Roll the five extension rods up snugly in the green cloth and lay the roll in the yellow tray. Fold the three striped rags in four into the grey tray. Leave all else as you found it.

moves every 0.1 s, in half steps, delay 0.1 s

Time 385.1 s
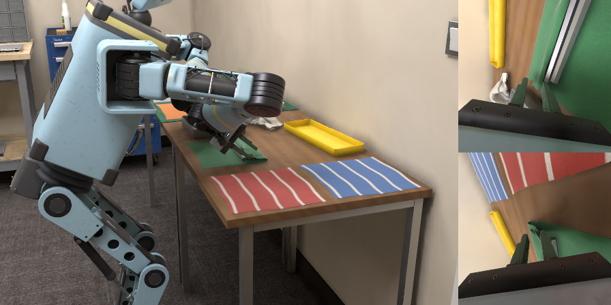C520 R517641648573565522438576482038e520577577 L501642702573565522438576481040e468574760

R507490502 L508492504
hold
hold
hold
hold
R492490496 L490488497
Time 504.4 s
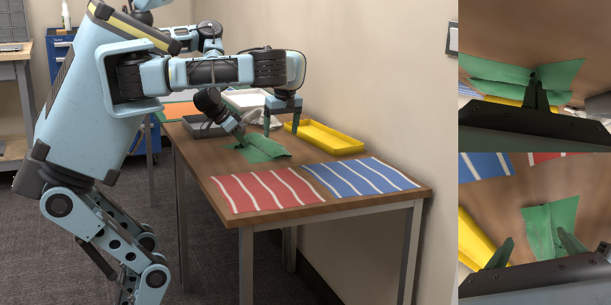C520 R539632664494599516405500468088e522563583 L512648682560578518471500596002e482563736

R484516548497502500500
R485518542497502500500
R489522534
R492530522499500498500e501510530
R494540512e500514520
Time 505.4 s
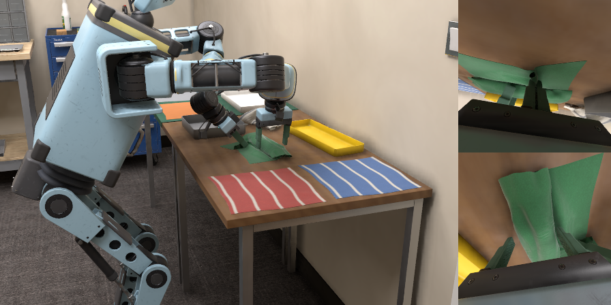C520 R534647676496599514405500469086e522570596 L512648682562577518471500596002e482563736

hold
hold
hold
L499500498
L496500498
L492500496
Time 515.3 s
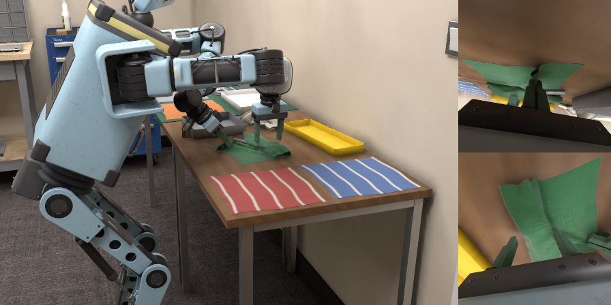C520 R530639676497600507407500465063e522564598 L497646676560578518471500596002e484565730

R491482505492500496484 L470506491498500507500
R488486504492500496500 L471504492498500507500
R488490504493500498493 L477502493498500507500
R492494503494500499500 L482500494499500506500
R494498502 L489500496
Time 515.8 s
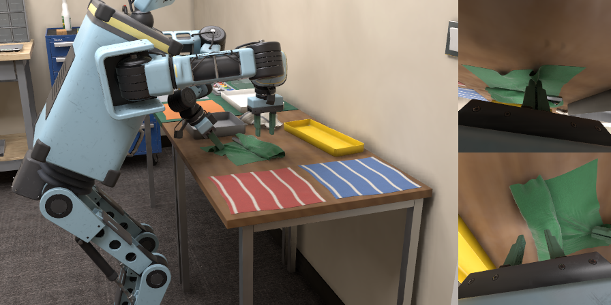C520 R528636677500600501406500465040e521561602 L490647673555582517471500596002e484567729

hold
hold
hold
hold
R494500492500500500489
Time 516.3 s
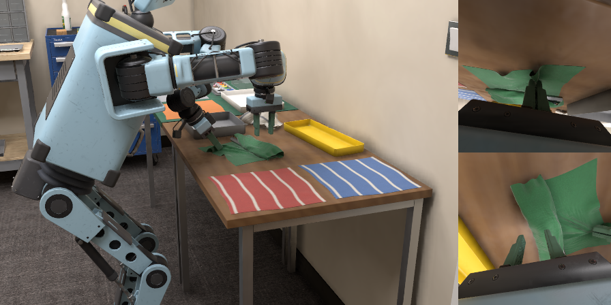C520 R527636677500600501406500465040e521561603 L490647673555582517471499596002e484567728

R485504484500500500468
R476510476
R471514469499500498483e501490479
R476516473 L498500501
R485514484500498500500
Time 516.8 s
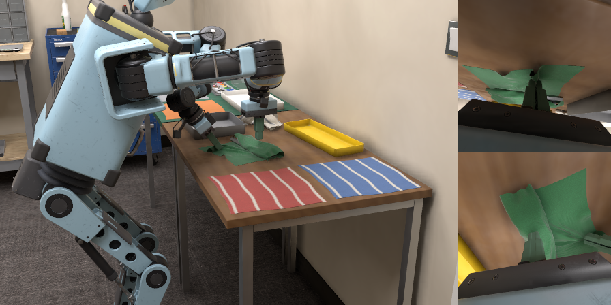C520 R522638671501600500406501465000e521559598 L490647673555582517471500596002e484566728

R493512491
hold
hold
hold
R498502501
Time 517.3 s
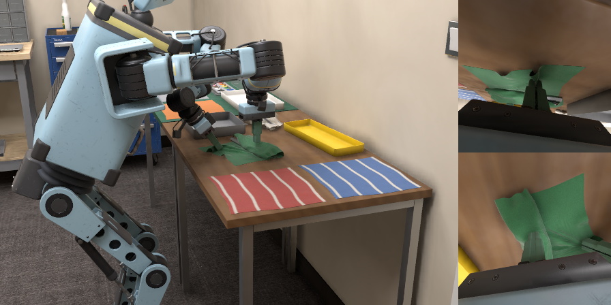C520 R521640670501600500407501464000e521560597 L489647673555582517471500596002e484567728

R498506501
R500508500
R500510500498502501500
R500512500
R500512500
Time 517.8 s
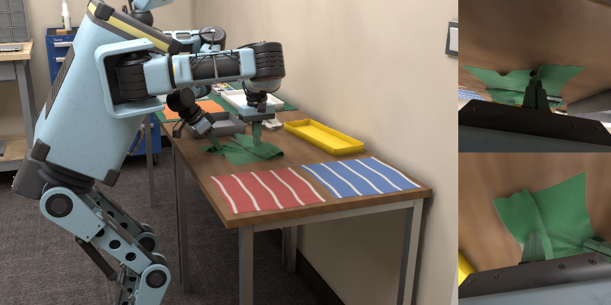C520 R521642670500600499406500465000e521562598 L490647673555582517471499596002e484567728

R500510500
R498510501
R498512501
R500510500
R500508500
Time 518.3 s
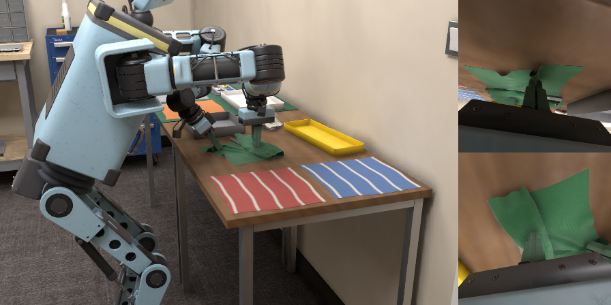C520 R521645670500600499406500465000e522563598 L490647673555582517471500596002e484567728

hold
R500500500 L500500500
hold
hold
hold
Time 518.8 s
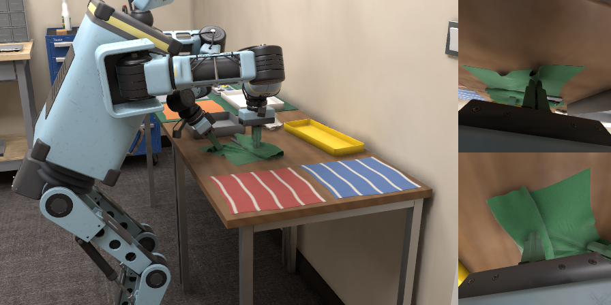C520 R521645670500600499406500465000e522563598 L490647673555582517471499596002e484567728

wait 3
R503500500
R508502501
R515502503
R519502505
R523502507
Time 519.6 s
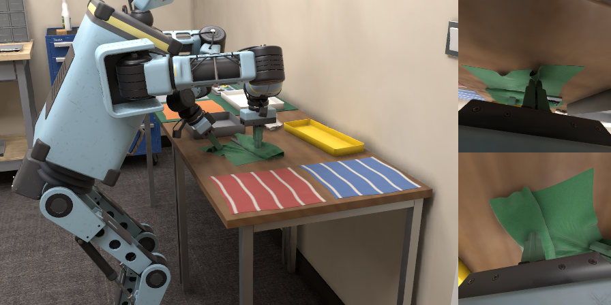C520 R523645671500600500406500465000e521564599 L490647673555582517471499596002e484567728

R527502509
R529502511
R529502511
R529502511
R529502511
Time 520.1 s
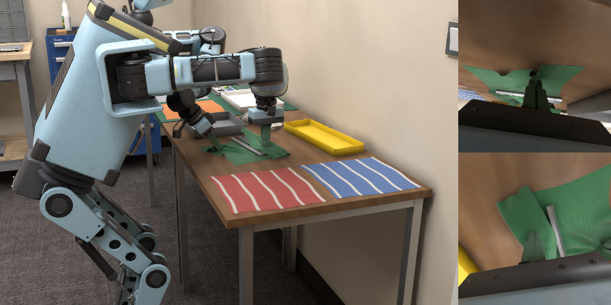C520 R530645673500600499406500465000e521566601 L490647673555582517471499596002e484567728

R527502509
R527502509
R530502509
R530502509
R527502509502500499500
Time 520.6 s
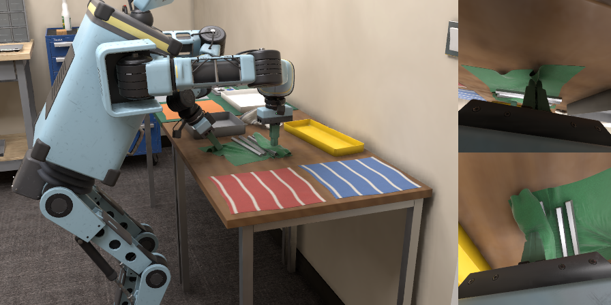C520 R538645676500600499406499465000e521568605 L490647673555582517471499596002e484567728

R523502507
R519502505
R515502503
R510502503
hold
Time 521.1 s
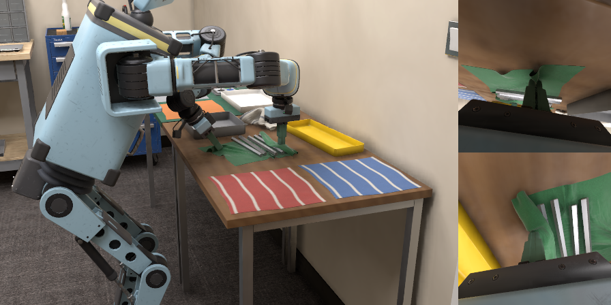C520 R543645677500600500406500465000e520569607 L490647673555582517471499596002e484567728

hold
hold
hold
R500486500500500500510
R502468499500500500511
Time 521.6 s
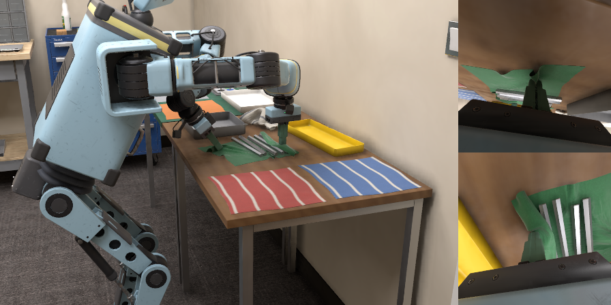C520 R543645677500600500406500465000e520568607 L490647673555582517471499596002e484567728

R503454495501500502500
R505452486503500500506
R505456473507500502500
R503462462511500504506
R504468443512502506500
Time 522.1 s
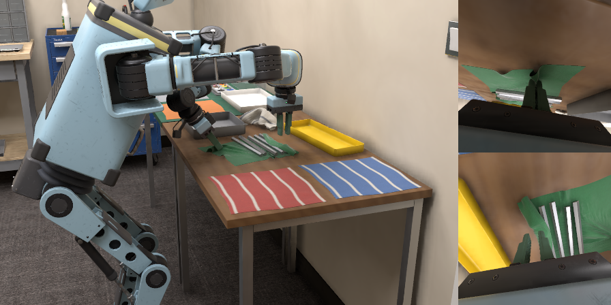C520 R544633673499600504406500465023e522562598 L490647674555582517471500596002e484567728

R503474429512502506505
R505482419512502506500
R504488418511500504500
R501492430508500504500e489498425
R500496449505500503500e489494447
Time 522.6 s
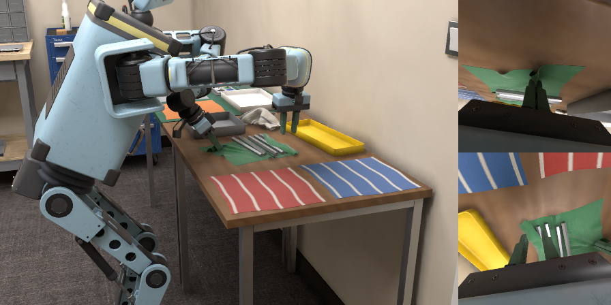C520 R545628654495599515406500466028e520561573 L490647673555582517471500596002e484567728

R501500472
R500500490500500500503
hold
hold
hold
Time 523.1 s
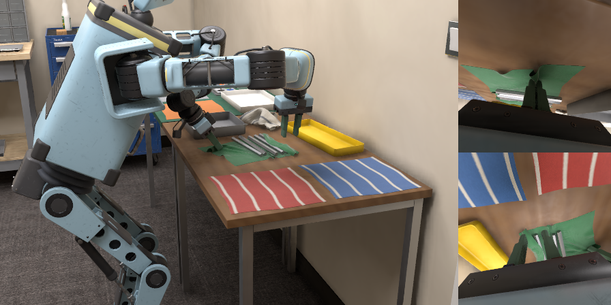C520 R545628649494598516406500466031e520561570 L490647673555582517471499596002e484567728

hold
R502500499500498500500 L500502500500500500519
R502500499500496500503 L499500498498500501530
R503500498499494498500 L500494500494494505500
R502500496499490498503 L501484502488488507517
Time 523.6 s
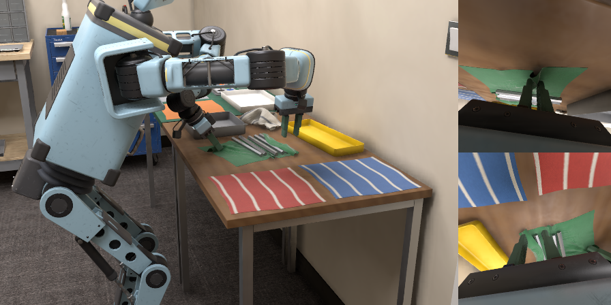C520 R546628648494599516407500464034e520561570 L489647673554582516471500596025e484567729

R503500495499488498500 L505468503483482511500
R503500495498486497503 L509458505483478514500
R503498495496486498500 L515466506484472512500
R503498495496486498500 L515478506485470510497
R506500495498486497500 L516484508485470510500
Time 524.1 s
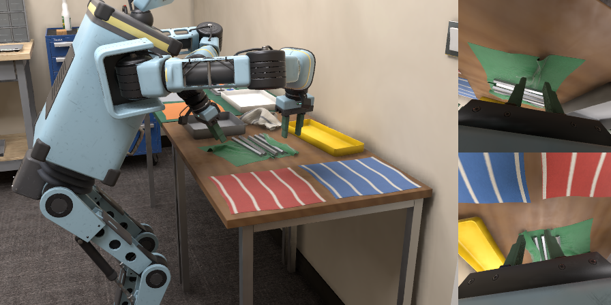C520 R547627647494599513412500453039e520561570 L492639674543589514451510587035e481564739

R506500495498486497505 L519486511486470508497
R503498495499488498500 L521488511486470508500
R503498495499488498503 L521488511486470508500
R505498493496486498500 L523490513487470510500
R503500495496486498503 L524492511487470510497
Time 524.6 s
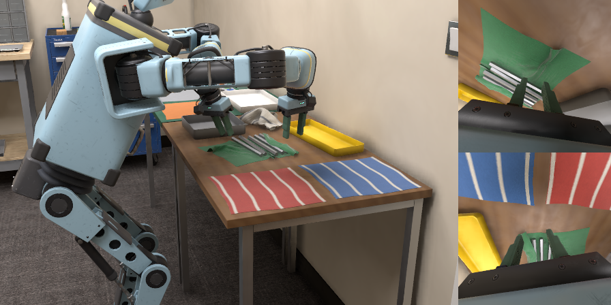C520 R548627646495599510418502443047e520561571 L497635677531594512428515568031e478565746

R503500495499486498500 L524494511486468508500
R503500495499486498503 L524494511486468508500
R505498493498488497500 L523494513486470508500
R503498495496488498500 L521496511486470508500
R503500495496486498500 L520500510488470507500
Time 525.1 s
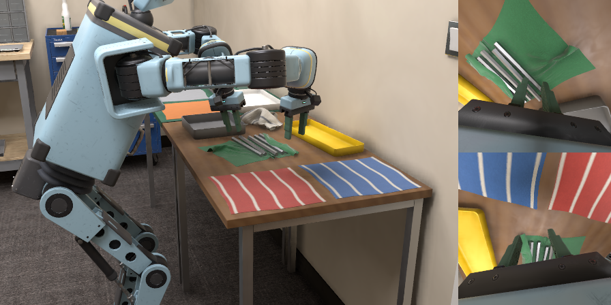C520 R549627644496600507426502433053e520560571 L503634681520598508411515542028e475568751

R505500496498486497505 L519500508491470507497
R506500495499486498500 L519502508493468508500
R505498493499488498503 L520504510495466507500e500502500
R503498495498488497500 L519506511495466507500
R503498495498486497503 L517506509495466507500
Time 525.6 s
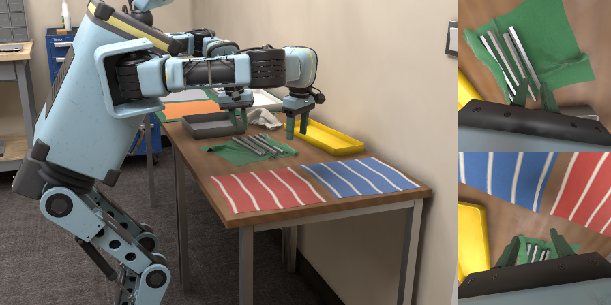C520 R550627643497600505435501424061e520560571 L508634683512599505401511513025e475570752

R503500495497486500500 L516510508495466507500
R505500493497486500500 L517510509495468507497
R505500493498486497500 L517512509495468507500
R505498496498488497505 L516512508495468507500
R505498496498488497500 L515514506495468507500
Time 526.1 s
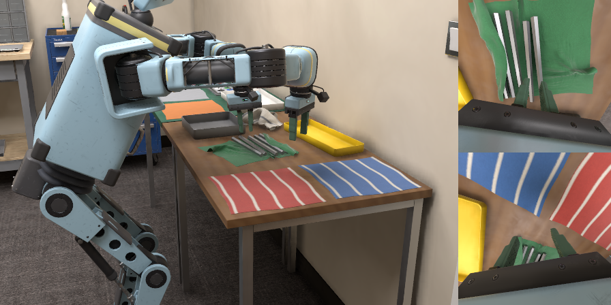C520 R551627641499600502445501416069e520560571 L513637686504600503402505481022e475573752

R503498495499490498500 L514514505497472505500
R503500495499492498500 L511512504497480502500
R503500498499494498500 L507508502497486502500
L504504502498492501500
hold
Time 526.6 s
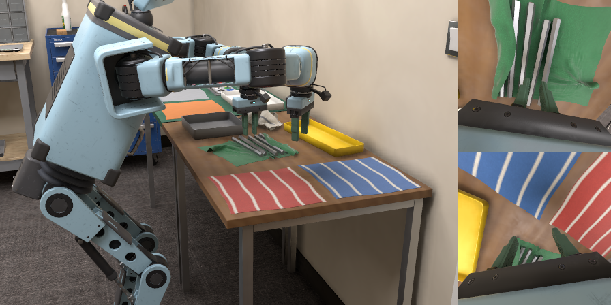C520 R552626640500600500452500412069e520560571 L516640687500600500408500462022e474576751

hold
L500506497500500500497
L502512496
L501522494
L501526494
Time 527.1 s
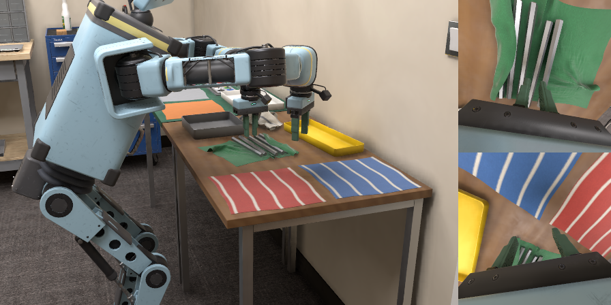C520 R552626640500600500452500412069e520560571 L516642686500600500408500461019e475577750

L500530497
L502528499
L500524500
L500518500
hold
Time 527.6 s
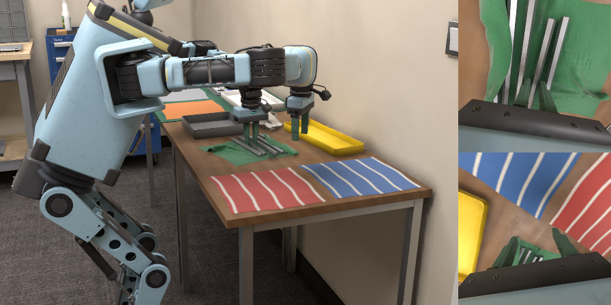C520 R552626640500600500452500412069e520560571 L516649685500600500408500462019e475581749

hold
L500500500
hold
L500500500500500500490
hold
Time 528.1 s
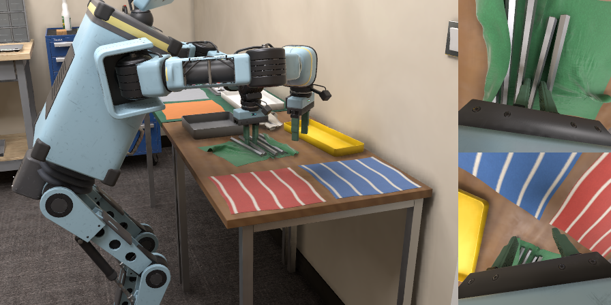C520 R552626640500600500452500412069e520560571 L516650685500600500408500462019e475581749

hold
hold
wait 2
L500490500
L500480500
L501468502
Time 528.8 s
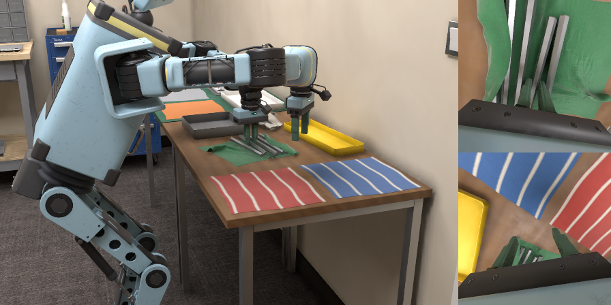C520 R552626640500600500452500412069e520560571 L516648685500600500408500462014e475580750

L500460503
L497458505
R500500500500498500503 L493460513
R498500501500494500500 L487462525e489472524
R498500504500490500505 L482466535
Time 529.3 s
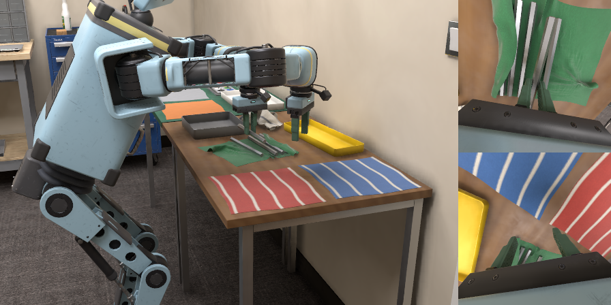C520 R552626640500600500454500411072e520560571 L515637688500600500408500462014e473574753

R497500510500484500500 L478470543
R497502515498478501506 L479476547
R496504521498474501500 L480480546
R493506526500472500506 L481484543
R490506533500470500500e505498529 L482484545
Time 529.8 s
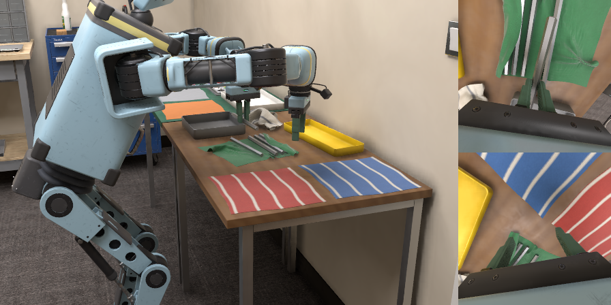C520 R551627645500600500473500404089e521561575 L509631700500600500408500462014e466570764

R490506536500470500506 L482486545
R488506540500470500500 L481488548
R488510543500470500505 L483488549
R486510547500470500500 L485492545
R485510550500470500504 L486496541
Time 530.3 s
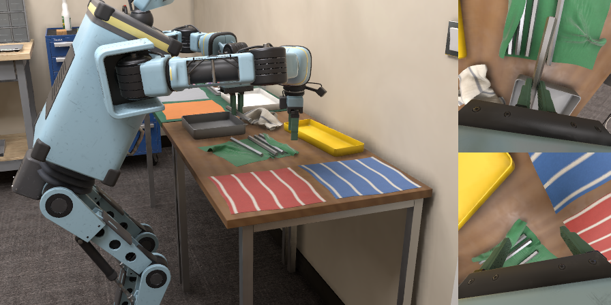C520 R548629656500600499501499400100e522562585 L504628713500600500408500461014e456569773

R485512552500470500500 L488498533e476490519
R482516558500472500503 L491498525503498500500
R479520567502472499500
R477524574502470499500 L498500504500500500500
R477524574500472500500
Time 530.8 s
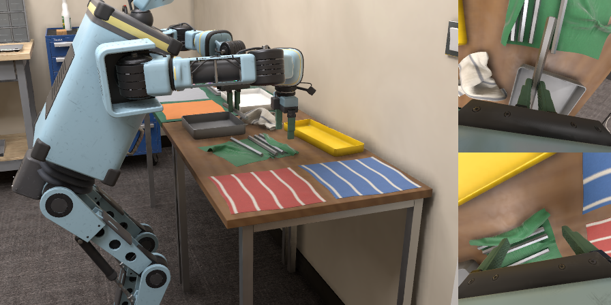C520 R543634673500600500528499404107e521565600 L502627718500600501408500461014e453568777

R477522569500476500504
R480518556500482500500
R485514540500488500500
R493508521
R501502507502498499500
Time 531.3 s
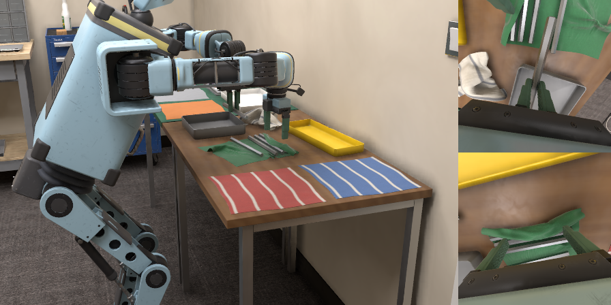C520 R538638685500600499542499409110e519569613 L502627718500600500408500461014e452568777

hold
hold
R503516500501500502500
R505528503
R504524502
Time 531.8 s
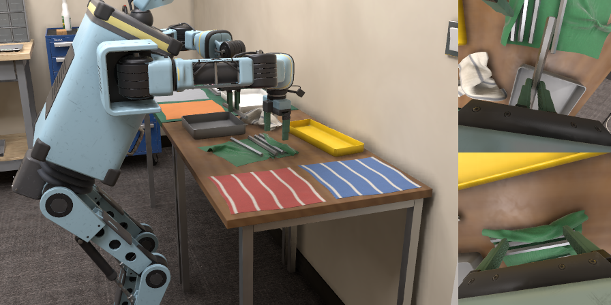C520 R539641686500600500542500409110e518571613 L502627718500600500408500461014e452568777

hold
hold
hold
R500502500
R500506500
R500508500500502500500
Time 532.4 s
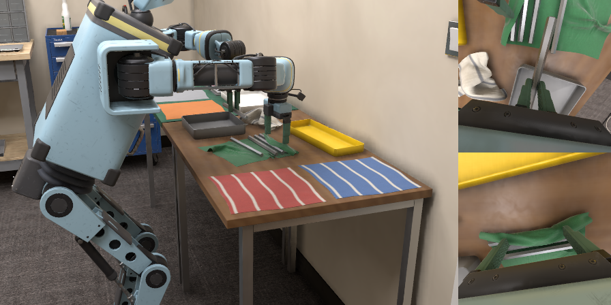C520 R539643686500600500542500409110e518572613 L502627718500600500408500461014e452568777

R500510500
R500512500
R500512500
R500508500
R500500500
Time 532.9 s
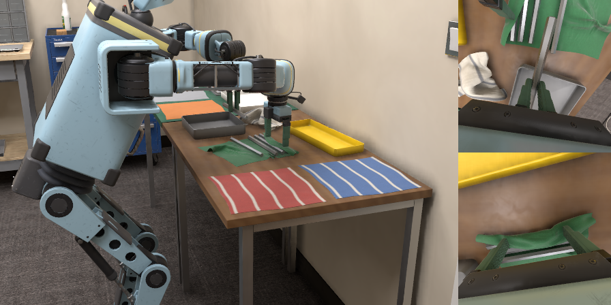C520 R539645686500600500541500409110e518573614 L502627718500600500408500461014e452568777

hold
hold
hold
hold
hold
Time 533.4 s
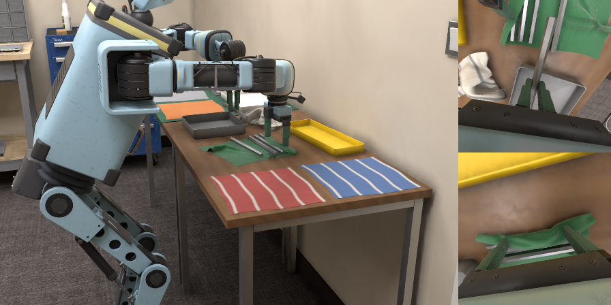C520 R539645686500600500541500409110e518573614 L502627718500600500408500461014e452568777

hold
R499502498
R496502498
R492502496
R489502496
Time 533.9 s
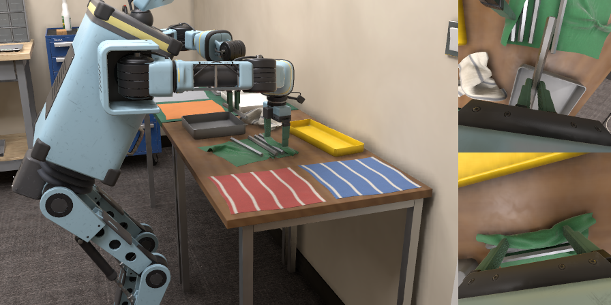C520 R538645686500600500541500409110e518573613 L502627718500600500408500461014e452568777

R488502494
R488502494
R485502494
R487502493
R487502493
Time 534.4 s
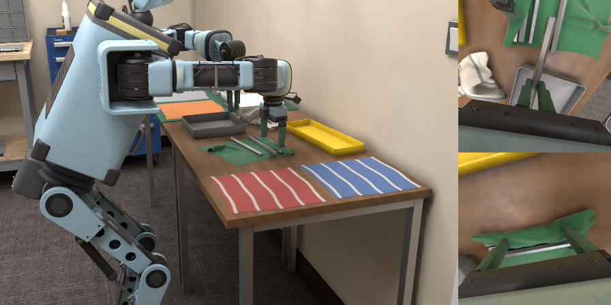C520 R535645684500600500541500409110e519573611 L502627718500600500408500461014e452568777

R485502494
R485502494
R485502494
R488502494499498498500
R489502496
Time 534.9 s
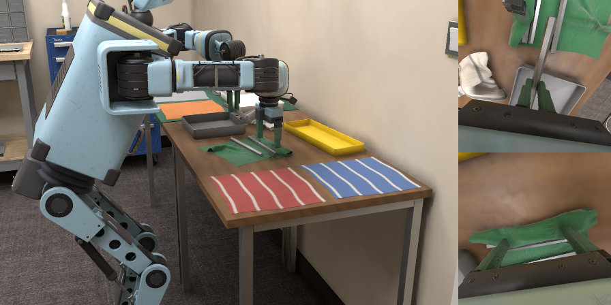C520 R531645682500600500542500409110e520572608 L502627718500600500408500461014e452568777

R492502496500500500500
R492502496
hold
hold
hold
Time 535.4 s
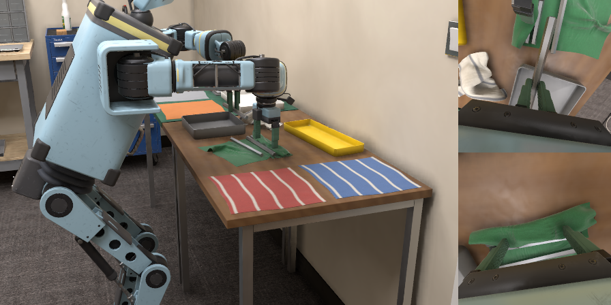C520 R530645682500600500542500409110e520572607 L502627718500600500408500461014e452568777

R501486502
R503470500
R504460502
R501464502
R500478500
